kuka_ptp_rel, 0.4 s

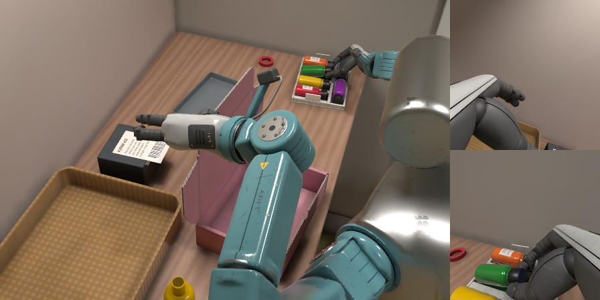R joints 59 71 -43 118 22 -63 123, 657 -379 41, 63 33 -70, 54 -84 9, 12, tips 16 26 124, 15 63 126, 6 44 67. L joints 46 116 32 139 88 -79 138, 467 295 371, 76 -39 -53, -49 -87 -6, 96, tips 15 12 123, 21 -106 124, 4 -106 125. Torso joints 83. Base. Camera -76 707 960, 52 -49 -69, -68 -74 1

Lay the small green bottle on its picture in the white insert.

R: PTP_REL {A1 -0.02, A2 -1.86, A3 -0.36, A4 -1.40, A5 -1.22, A6 0.01, A7 -0.36}
R: GRIP(0.0)
R: SET_index({index_x 0.5, index_y 1.6, index_z 0.4})
R: SET_middle({middle_x 0.0, middle_y 0.1, middle_z 1.3})
